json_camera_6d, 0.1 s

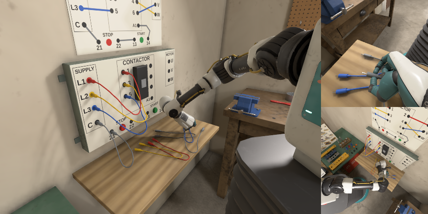R 157 105 1001, 13 48 87, 88 34 -32, 1, tips 18 34 107, 19 56 108, 6 45 63, -11 43 55, -22 42 51. Base. Camera 549, -2 -91 -41
{"arm": {"position": [0.157, 0.105, 1.001], "rotation": [0.449, -0.806, 0.385, 0.884, 0.339, -0.322], "gripper": 0.001, "thumb": [0.018, 0.034, 0.107], "index": [0.019, 0.056, 0.108], "middle": [0.006, 0.045, 0.063], "ring": [-0.011, 0.043, 0.055], "little": [-0.022, 0.042, 0.051]}, "base": [0.000, 0.000, 0.000]}

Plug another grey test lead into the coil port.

{"arm": {"position": [0.124, 0.106, 0.993], "rotation": [0.389, -0.819, 0.422, 0.921, 0.357, -0.157], "gripper": 0.000, "thumb": [0.018, 0.042, 0.103], "index": [0.020, 0.048, 0.104], "middle": [0.006, 0.045, 0.063], "ring": [-0.011, 0.043, 0.055], "little": [-0.022, 0.042, 0.050]}, "base": [0.000, 0.000, 0.000]}
